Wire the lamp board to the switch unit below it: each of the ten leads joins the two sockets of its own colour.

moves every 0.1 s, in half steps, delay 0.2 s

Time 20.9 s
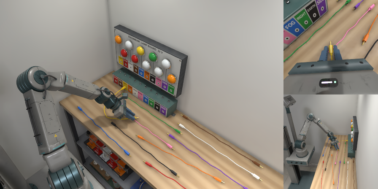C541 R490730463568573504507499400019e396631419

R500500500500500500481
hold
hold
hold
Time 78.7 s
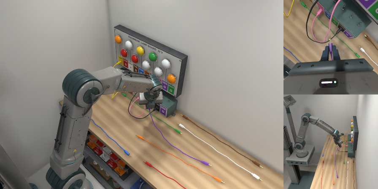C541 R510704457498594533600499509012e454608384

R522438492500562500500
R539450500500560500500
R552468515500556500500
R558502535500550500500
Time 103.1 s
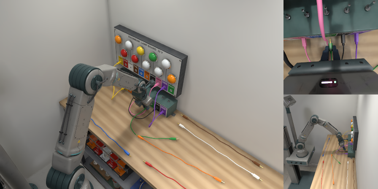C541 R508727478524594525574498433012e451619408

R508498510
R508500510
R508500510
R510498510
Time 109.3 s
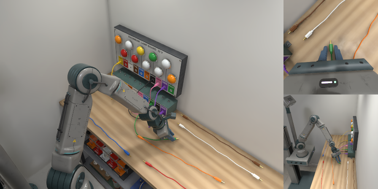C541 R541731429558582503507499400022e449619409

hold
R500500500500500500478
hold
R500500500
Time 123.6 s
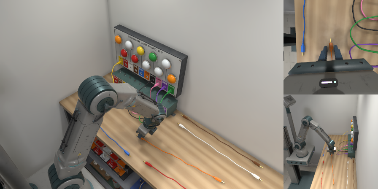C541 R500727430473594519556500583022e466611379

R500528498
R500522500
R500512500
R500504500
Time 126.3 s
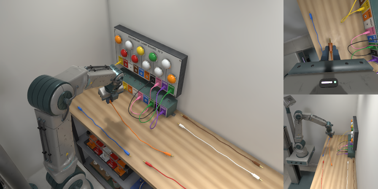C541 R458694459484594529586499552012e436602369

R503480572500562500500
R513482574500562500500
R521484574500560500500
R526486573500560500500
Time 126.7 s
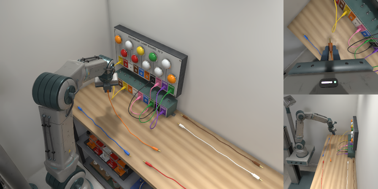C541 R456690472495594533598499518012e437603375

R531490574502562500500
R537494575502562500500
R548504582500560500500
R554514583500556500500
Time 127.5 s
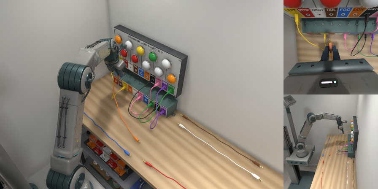C541 R472689505522594525578498437012e443615405

R498616498500500500500
R497612495
R498596498
R500576500
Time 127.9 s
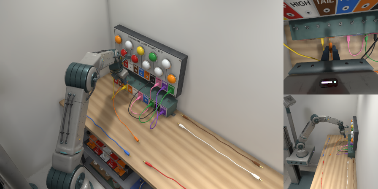C541 R475709508524594525574499433011e444621414

R500550500
R502532500
R502514500
hold
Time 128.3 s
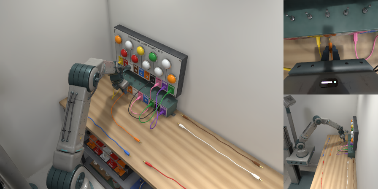C541 R475724508524594525574499433011e445626419

hold
hold
hold
R502498502
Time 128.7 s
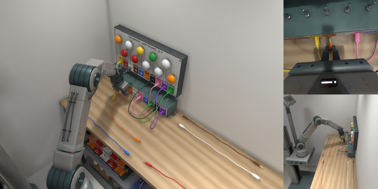C541 R475727508524594525574499433011e445627420

R505498505
R507498506500500502500
R509498506
R509498508
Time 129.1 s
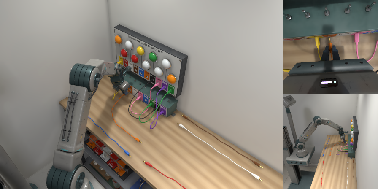C541 R475727509524594525574499433011e445627420

R507500508
R508500510
R510502510
R508502510
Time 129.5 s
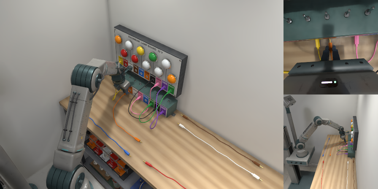C541 R477726510523594524574499433011e447628421

hold
hold
hold
R505502505
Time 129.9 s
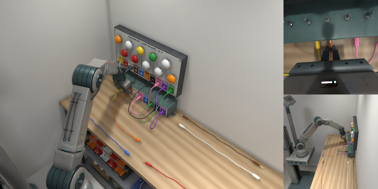C541 R478726511523594524574499433011e447629422

R507502508
R510502510
R514502513503500496500
R516502513
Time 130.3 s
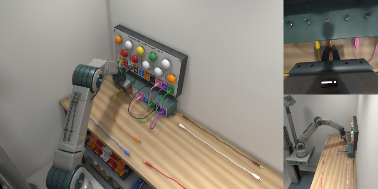C541 R478726511523594524574499433011e447629422

R517502516505500495500
R519502516507500495500
R523500517508502493500
R521500517508502493500
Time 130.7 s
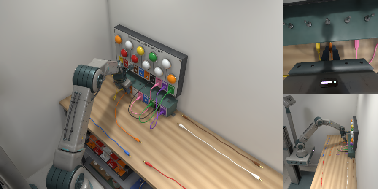C541 R478726512523594524574498433011e448630422

R523500517
R525502518
hold
R524502513
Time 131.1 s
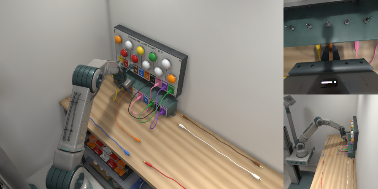C541 R479726513525593525574498433011e447630423

R524502511
R522500511
R522500513
hold
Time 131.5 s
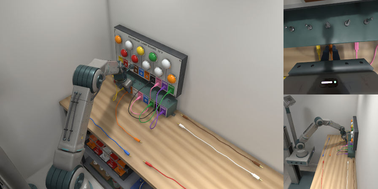C541 R480726513524594526574499433011e448630423

R519502514
R514502509
R509502504502500498500
R502502500500500500500
R499504496496500501500
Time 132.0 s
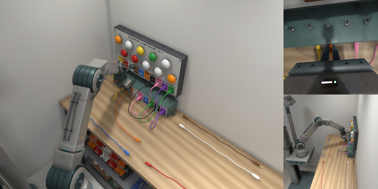C541 R480726513525593526574499433011e448630423

R499504496496500501500
R499504496
R497504495
hold
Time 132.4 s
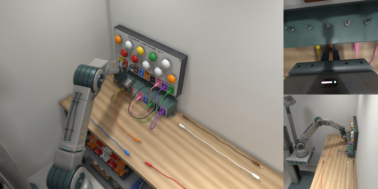C541 R480726513524594525574499433011e448630423

hold
R500500500500500500500 B500500500
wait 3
R500500500500500500516
hold
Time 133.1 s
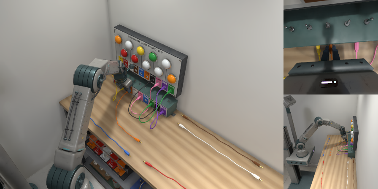C541 R480726513524594525574499433011e448630423

hold
hold
R498492491
R491472474498502502500
R488446450498508502500
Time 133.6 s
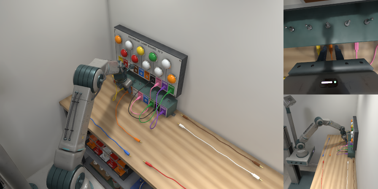C541 R480726513524594525574499433027e448630423

R495424425500522500500
R507418408503536496500
R518420395506546493500
R525428389506552491500
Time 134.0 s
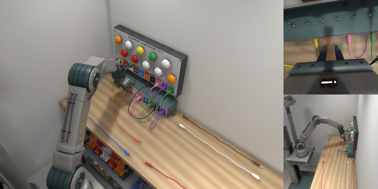C541 R478717504525594523570499428027e445622414

R530438386504558491500
R533450384502560490500
R533462384502562488500
R531474384501562486500
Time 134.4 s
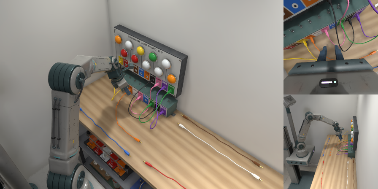C541 R481703486535592518546500411027e437610397

R531488382499562485500
R531504382497560487500
R531522382497562487500
R530542386497560487500
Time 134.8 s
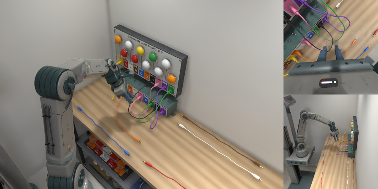C541 R488696459548588500500500400027e433605386

R526568395496558489500
R521586410496552491500
R515596438495542495500
R508594463496530497500
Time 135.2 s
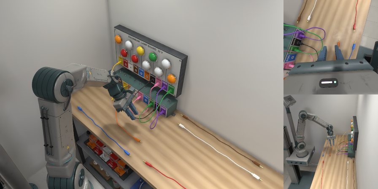C541 R493704437550583478460500408027e433605384

R504580480498518500500
R500556490500508500495
R500528498
hold
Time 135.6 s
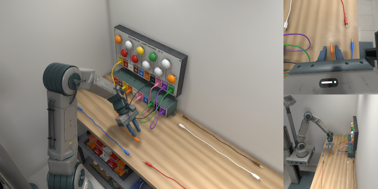C541 R495723427546581465440499420027e435610398

R500500500
hold
hold
hold
R500508500
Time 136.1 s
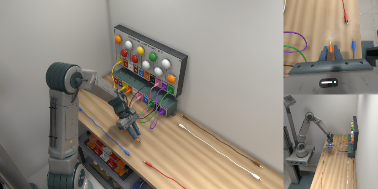C541 R495726427546582464440499420022e435612401

R500518498500498500500
R500526498
R500528498
R500522500
R500514500
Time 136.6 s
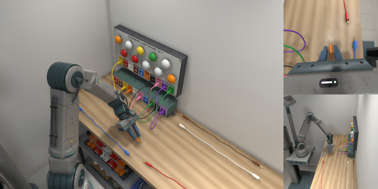C541 R495728427546582465440499420022e435613403

hold
hold
R500500500500500500478
hold
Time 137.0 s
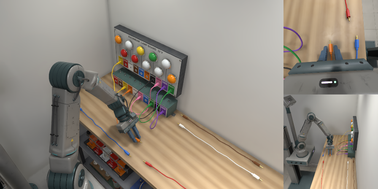C541 R495732427546581465440499420022e436614405

hold
hold
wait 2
R500470502500498500500
R496436507500492500500
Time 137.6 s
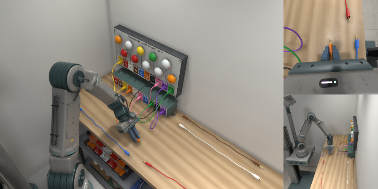C541 R495732427546581465440499420012e436614405

R489402522502478500500
R482390539500462500500
R474392558500448500500
R468404573500442500500
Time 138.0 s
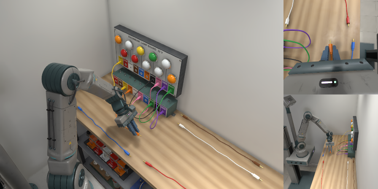C541 R494719430549582470449500414012e434609396

R470420586500440500500
R472434594500440498500
R479448598500438498500
R487458601500438500500
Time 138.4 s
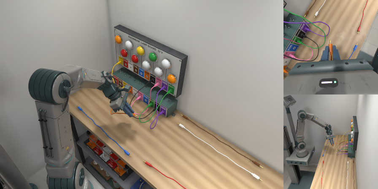C541 R488700445557582491486499401012e431604381

R498468606500438500500
R507478612500438500500
R516488616502438500500
R526494620502440500500
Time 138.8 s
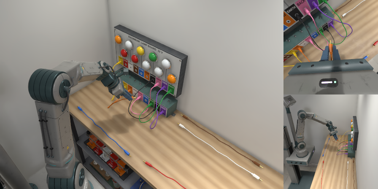C541 R486693463556582512523499403012e431604380

R536506620502444500500
R543514615500450500500
R545520595502464500500
R544520575502478500500
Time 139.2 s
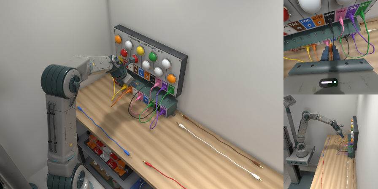C541 R492692489545582536564498423012e436607391

R535516548
R526510532
R513502515
hold
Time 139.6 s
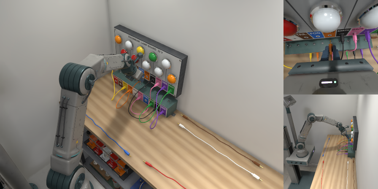C541 R500695503540582542574498433012e445614402

hold
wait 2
R502502500
R505502505
R509502508
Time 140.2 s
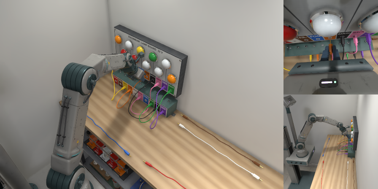C541 R501695504540582542574498433012e446615404

R509500508
R509498508
R507498508
R508500510
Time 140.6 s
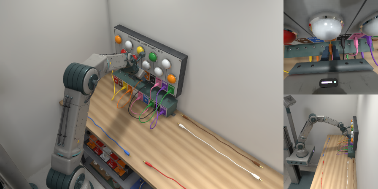C541 R503695505540582542574498433012e447616405

R508500510
R510500510
R512500511502498498500
R512500511505498497500
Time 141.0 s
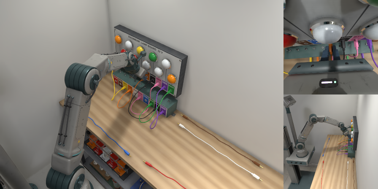C541 R504695507540582541574498432012e448617406

R514500511505500497500
R518498514505502495500
R519498516505500495500
R523498519508500493500
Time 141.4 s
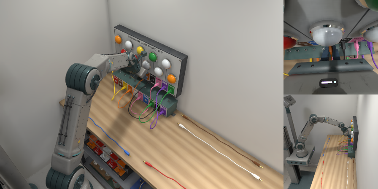C541 R504695507540581542574499433012e448617407

R525498518
hold
R520498512
R516498510
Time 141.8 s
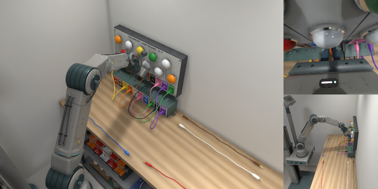C541 R505695508541581543574498433012e449618408

R513498507503500496500
R509498504502500498500
R507498504
R504500501500502500500
